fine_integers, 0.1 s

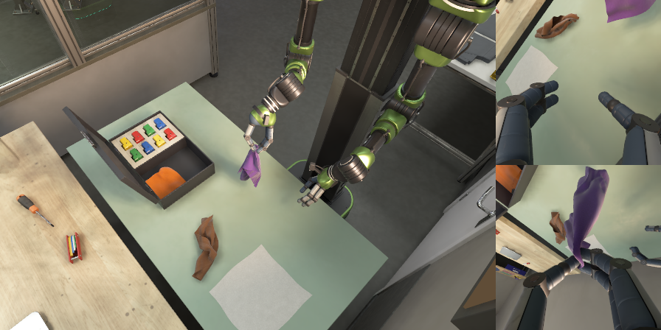R 493 -34 1170, 46 27 -85, -79 57 -25, 0, tips 0 -6 144, 12 7 145, -12 7 145. L 418 158 995, 64 -24 -73, -71 -54 -45, 59, tips 0 39 145, 12 -38 147, -12 -37 147. Base. Camera 994 427 2084, -39 -39 -83, -74 68 3
49342,-3448,117043,-12521,22565,123,0,0,-637,14368,1152,681,14543,-1151,690,14515,41760,15793,99513,-24142,14305,-10860,5946,0,3906,14513,1152,-3758,14656,-1151,-3742,14684,0,0,0

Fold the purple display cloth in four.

50864,-3659,117256,-14879,21539,-663,0,0,-580,14386,1152,506,14450,-1151,659,14467,43430,14209,99758,-25874,13501,-11660,5990,0,3933,14515,1152,-3794,14660,-1151,-3778,14687,-16,3,0
